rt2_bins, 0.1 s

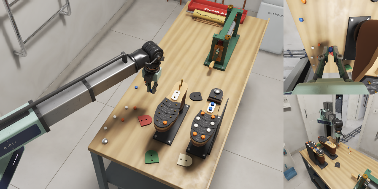R 642 559 133, 0 0 -100, 95 -31 0, 14. Base. Camera 740 -410 1210, -10 65 -75, 99 13 -1

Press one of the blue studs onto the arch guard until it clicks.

0 142 118 142 128 128 128 255 128 128 128
